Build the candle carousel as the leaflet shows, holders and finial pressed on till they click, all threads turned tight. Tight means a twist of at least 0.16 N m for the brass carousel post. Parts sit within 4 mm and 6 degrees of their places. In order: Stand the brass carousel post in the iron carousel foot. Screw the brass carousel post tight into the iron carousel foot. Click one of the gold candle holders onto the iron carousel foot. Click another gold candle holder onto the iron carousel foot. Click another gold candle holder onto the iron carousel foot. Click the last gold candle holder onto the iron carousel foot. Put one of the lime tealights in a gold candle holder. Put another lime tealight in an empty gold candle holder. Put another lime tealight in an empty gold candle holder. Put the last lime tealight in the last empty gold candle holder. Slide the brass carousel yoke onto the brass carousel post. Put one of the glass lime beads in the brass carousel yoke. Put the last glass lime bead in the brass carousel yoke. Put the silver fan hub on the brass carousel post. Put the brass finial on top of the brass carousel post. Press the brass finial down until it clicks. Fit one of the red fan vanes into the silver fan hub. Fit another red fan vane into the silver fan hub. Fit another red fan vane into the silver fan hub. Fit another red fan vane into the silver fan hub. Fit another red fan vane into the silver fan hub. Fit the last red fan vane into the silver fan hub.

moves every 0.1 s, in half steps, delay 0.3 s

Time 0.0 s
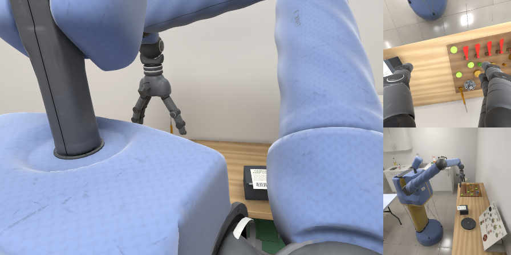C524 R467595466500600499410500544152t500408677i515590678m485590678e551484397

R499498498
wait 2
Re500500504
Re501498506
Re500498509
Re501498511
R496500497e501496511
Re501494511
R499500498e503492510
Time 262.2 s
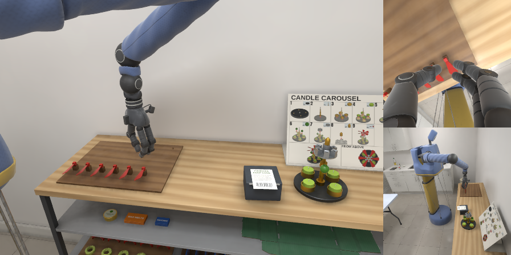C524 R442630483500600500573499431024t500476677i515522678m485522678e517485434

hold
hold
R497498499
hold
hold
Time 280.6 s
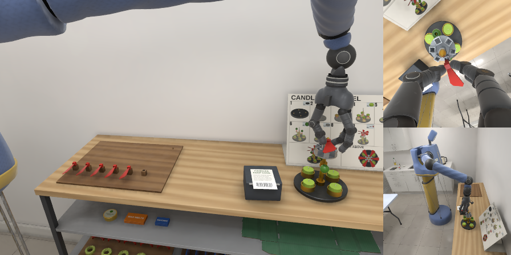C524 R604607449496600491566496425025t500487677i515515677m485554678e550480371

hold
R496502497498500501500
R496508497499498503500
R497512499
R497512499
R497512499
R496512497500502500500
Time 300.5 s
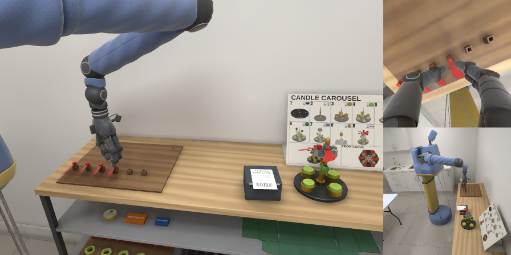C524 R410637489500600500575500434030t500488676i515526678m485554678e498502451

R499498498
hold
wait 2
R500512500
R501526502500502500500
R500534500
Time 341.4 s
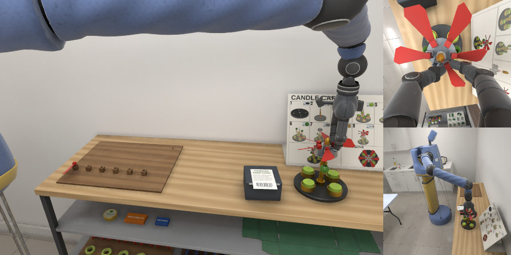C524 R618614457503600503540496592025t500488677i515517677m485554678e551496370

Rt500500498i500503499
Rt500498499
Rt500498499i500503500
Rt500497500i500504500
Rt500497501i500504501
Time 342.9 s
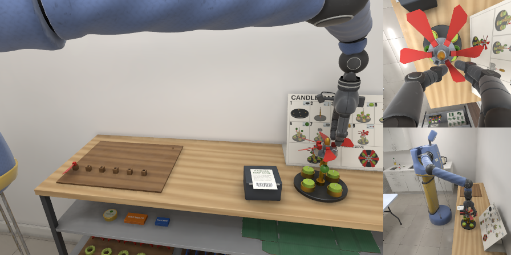C524 R617606457503600503539496592027t500490677i515526677m485554678e551492368

R392464516497448499500e500460491
R383496519496442500500e499478494
R376514520496440500500e499490498
R376518520496440500500e499498503
R378516520498440501500e499498510
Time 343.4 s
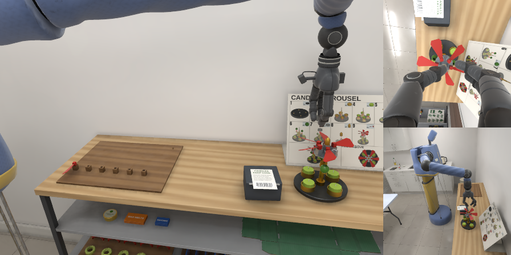C524 R595593461504600503501497600030t500489677i515527678m485554678e552480360

R374516520498440501500
R377514518498442501500
R375516519497440502500
R376516520497440502500e494498538
R377516522498440501500e492492539
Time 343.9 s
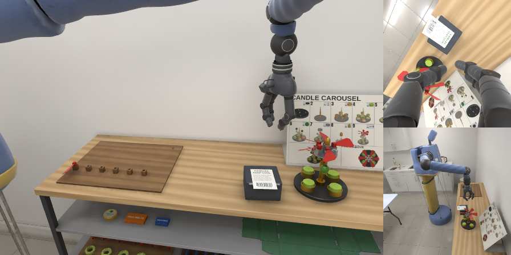C524 R562598466503600503447499585030t500489677i515527678m485554678e552479360

R379514521498440501500
R377514518498440501500
R378514520498442501500e487500555
R378514520498440501500e484496562
R376514520498440501500e481500565
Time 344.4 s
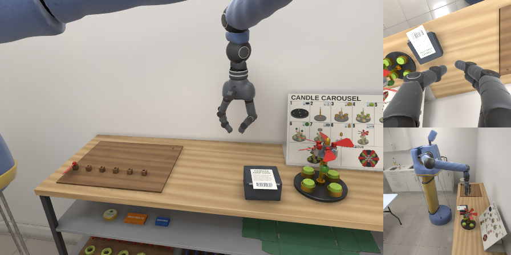C524 R529603472502600502410501543030t500489677i515527678m485554678e549477371

R378516520497442499500e481514565
R376514520500440500500
R377514518498442501500
R380514519498442501500
R380514519500442500500e460502581
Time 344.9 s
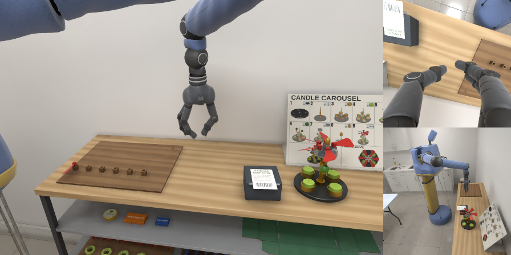C524 R496607477502600502401502487030t500489677i515527678m485554678e544478390

R378514520500440500500
R376512520498440501500
R378514520498442501500
R380514519500442500500e442506585
R380516519500442500500e434504587
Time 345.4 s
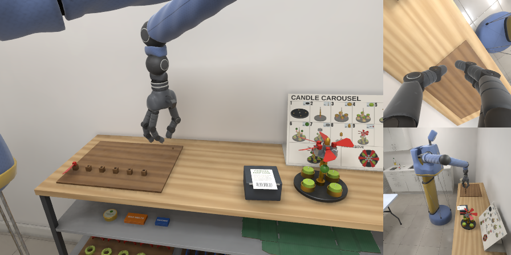C524 R463612482501600501424502435030t500489677i515527678m485554678e531478414

R377514518498442501500e430508584
R377514518498440501500e423512584
R378514520500440500500e420510579
R378514520500440500500e415510577
R379514517500442500500e410512573
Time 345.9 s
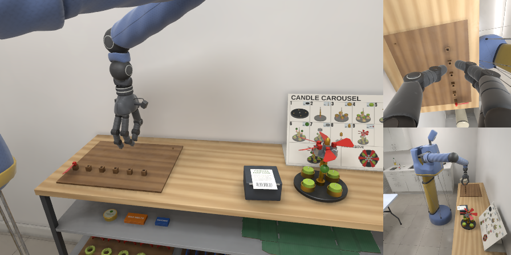C524 R430617487501600500470501404030t500489677i515527678m485554678e511480439

R378512520500442500500e406508570
R379518517498440501500e403512565
R378514520500440500500e399510561
R378516520501442502500e398512554
R380514519501442502500e398508547
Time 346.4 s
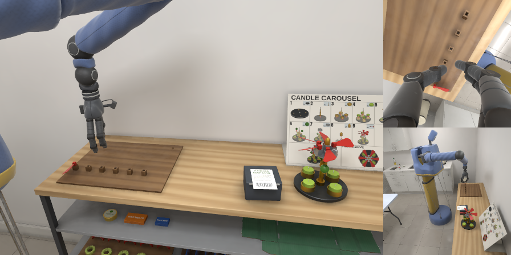C524 R397621493501600500527500404030t500489677i515527678m485554678e484481460

R383520517500444500500e396512544
R411538513500458500500e415526533
R446554509501474502500
R474554503501488502500
R495540498
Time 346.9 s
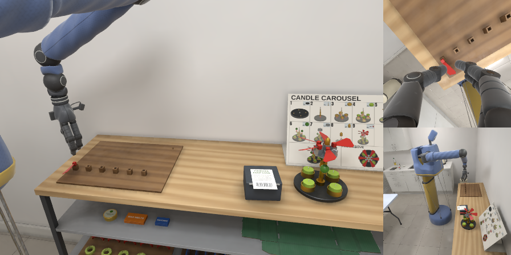C524 R367628498501600499571499429030t500488677i515527678m485554678e455484473

R502518499
hold
hold
hold
hold
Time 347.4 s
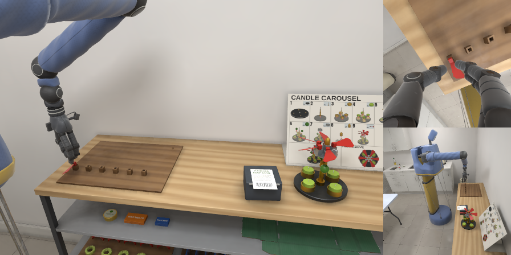C524 R364637498500600500574500433030t500488677i515527678m485554678e451491475

hold
R501500497
R503500496
hold
hold
hold
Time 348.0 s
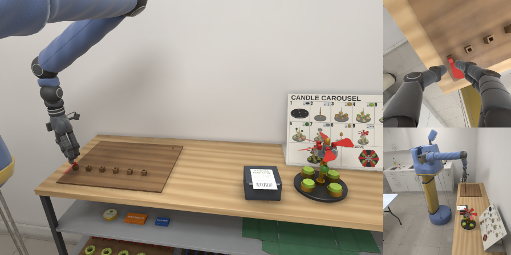C524 R364637498500600500574500433030t500488677i515527678m485554678e452491474

R500512500
R500526500
R502534499500502500500
R501534497
R503528496
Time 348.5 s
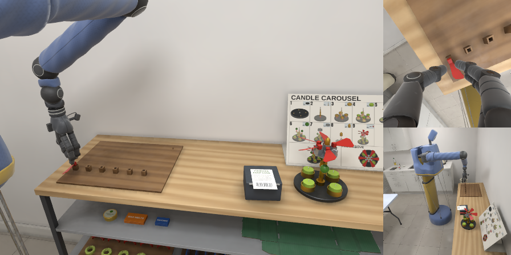C524 R365639498500600500574500433030t500488677i515527678m485554678e452494474

R503518494
R502508492
R500502496
Rt500500499
Rt500500498
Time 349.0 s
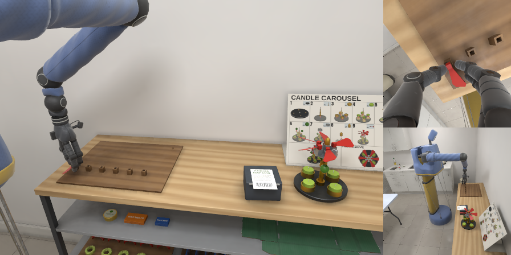C524 R366647497500600499574500432030t500488677i515527678m485554678e452499474

Ri500497501
Ri500496500
Rt500501500i500495500
Rt500503501i500495499
Rt500504500i500495499
Rt500504500i500495499
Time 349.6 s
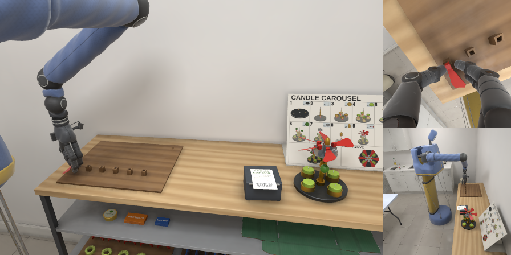C524 R366647497500600500574500432030t500487676i515524678m485554678e452499474

Rt500503500i500495499
Rt500501500i500495499
Rt500499500i500495499
Ri500495499
Rt500499499
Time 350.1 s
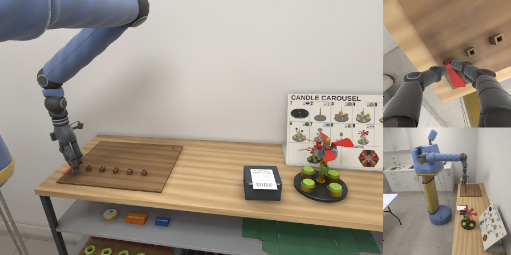C524 R366647497500600500574500432024t500489677i515517677m485554678e452499474

hold
Rt500501498
Rt500502498
R499496498t500504499
R499494498
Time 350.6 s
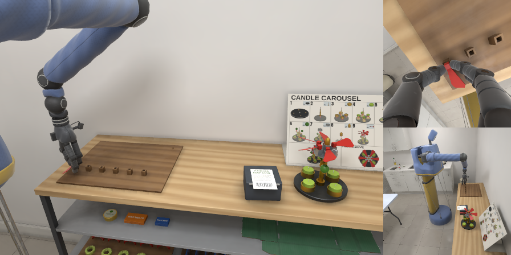C524 R366647497500600500574500432026t500486677i515515677m485554678e452499474

R499482498
R501468497500502500500
R510442497500508500500
R524424494500516500500
R561438487500538500500e571460475
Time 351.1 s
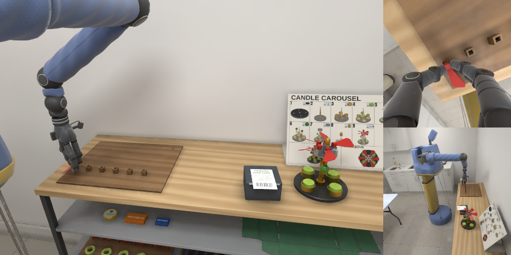C524 R366645497500600500574500432025t500488676i515515677m485554678e453496474

R596462479500560500500
R614474475499572498500
R618478473497574499500
R614482475498574501500e606502439
R613482476499574498500
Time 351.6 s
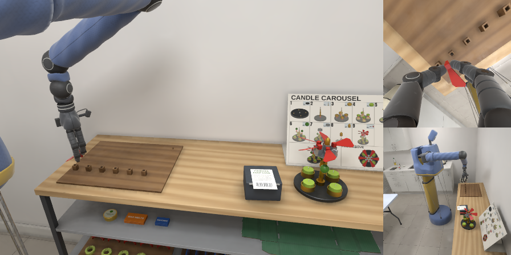C524 R383631494500600501545501411024t500488676i515515677m485554678e475488466

R610480476499572498500
R611478477499572498500
R612482475499572498500e591496425
R614480475499574498500e584490421
R613480476499572498500
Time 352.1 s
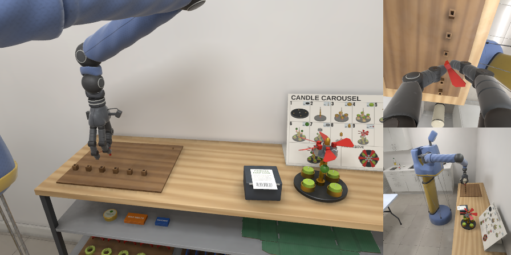C524 R415626488500600500476500403024t500488676i515515677m485554678e504488447

R613484476499572498500
R613478476501572497500
R613478476501572497500e568492408
R610480476499572498500e560496410
R613480476499574498500e554498411
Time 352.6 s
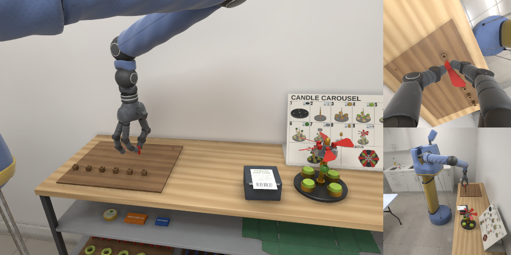C524 R447621482500600499419500441024t500488676i515515677m485554678e527487422

R613480476499574498500e549498411
R613478476501572497500e545496411
R612480475501572497500e538502415
R611478477501572497500e534502417
R613480476501572497500e528504423
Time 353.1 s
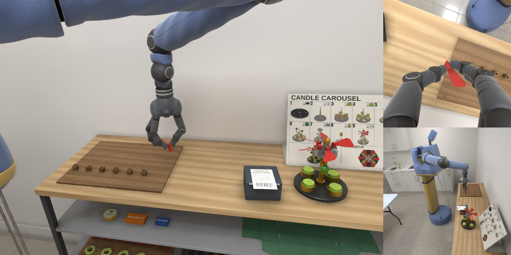C524 R479616475500600499400500508024t500488676i515515677m485554678e541485397

R613478476501572497500e524502427
R612480475499572498500e521504431
R613478476501572497500e515504441
R611478477501572497500e512504448
R610480476501572497500e508486457
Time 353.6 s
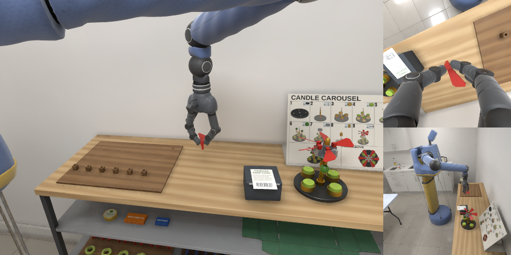C524 R511611469501600498429502570024t500488676i515515677m485554678e549485376

R612478475500574496500e506480462
R610476476500572496500e506488465
R611478477501572497500e505502472
R613480476501572497500e505508472
R613478476502572495500e504508477
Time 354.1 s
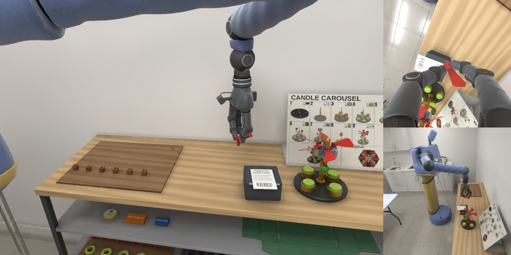C524 R543606463501600497491503600024t500488676i515515677m485554678e552482363

R609480474500572496500e501496493
R610478476500572496500e498488505
R612476479502572495500e499496510
R610478476502572495500e499506514
R612478475502572495500e498512522
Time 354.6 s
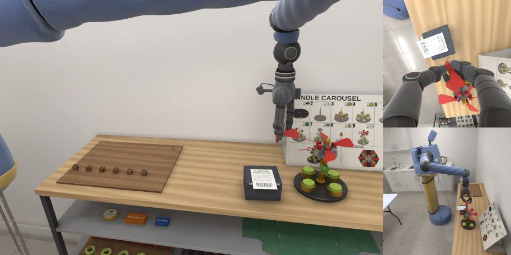C524 R575601456501600497558502582024t500488676i515515677m485554678e552481358

R608486477502568495500e497516531
R598498478502564495500e495520541
R561520487500542496500
R527540494500518496500
R503538498
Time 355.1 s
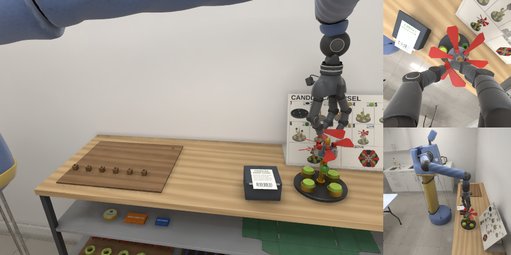C524 R606597450501600497596499527024t500488676i515515677m485554678e552483362

R496526497501500497500
R495510498
hold
hold
hold
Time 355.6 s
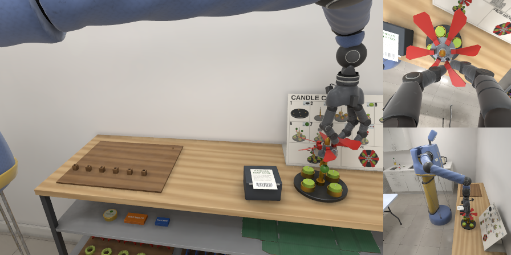C524 R613606449502600497599498513024t500488676i515515677m485554678e552488364

hold
hold
R496496500
R495494498
R495494498
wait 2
R499504498502498499500
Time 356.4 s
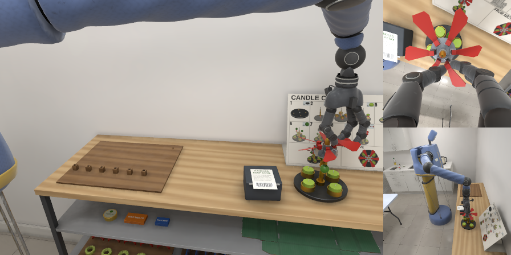C524 R613606449503600497599498514024t500488676i515515677m485554678e552488364

R500510500503494498500
R499512498503496498500
R499512498503498498500
R496514497502500499500
R495514498502502499500
